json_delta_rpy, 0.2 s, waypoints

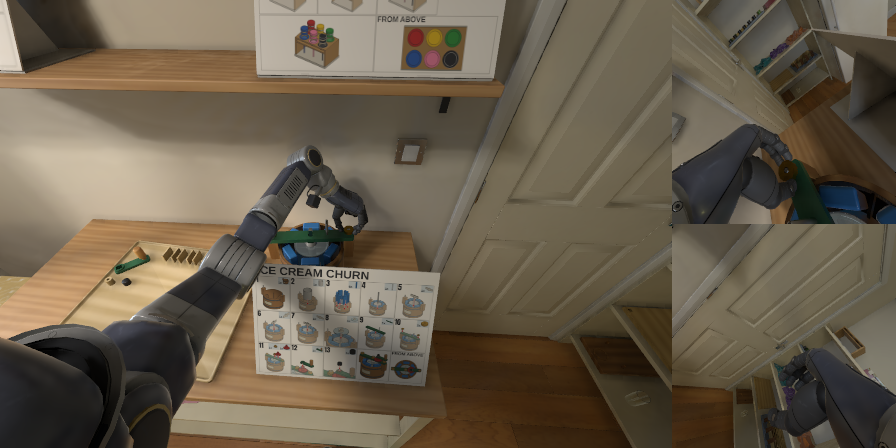R 353 -400 1278, 26 -33 -91, 89 -29 36, 41, tips 15 19 125, 21 75 126, 4 74 125, -12 74 122, -27 77 110. L 651 137 1049, 0 0 -100, -24 97 0, 24, tips 13 -26 124, 24 -65 125, 6 -65 125, -10 -42 56, -22 -42 51. Base. Camera 114 22 1597, 69 20 -69, 28 -96 0

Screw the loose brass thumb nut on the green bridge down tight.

{"right": {"position": {"x": -0.4, "y": 0.0, "z": 0.1}, "grip": 0.43, "thumb": {"thumb_x": 0.1, "thumb_y": -0.7, "thumb_z": -0.1}, "index": {"index_x": -0.4, "index_y": -0.2, "index_z": 0.0}, "middle": {"middle_x": 0.0, "middle_y": -0.1, "middle_z": 0.0}, "ring": {"ring_x": 0.0, "ring_y": 0.2, "ring_z": 0.0}, "little": {"little_x": 0.0, "little_y": 0.2, "little_z": 0.0}}, "left": {"position": {"x": 0.2, "y": -0.1, "z": 0.3}, "rotation": {"roll": 0.1, "pitch": 0.0, "yaw": 15.0}, "grip": 0.29, "thumb": {"thumb_x": 0.0, "thumb_y": 2.0, "thumb_z": 0.0}, "index": {"index_x": 0.0, "index_y": -3.0, "index_z": 0.0}, "middle": {"middle_x": 0.0, "middle_y": -3.0, "middle_z": 0.0}, "ring": {"ring_x": -0.1, "ring_y": 0.7, "ring_z": 0.8}, "little": {"little_x": 0.6, "little_y": 0.2, "little_z": 0.1}}}
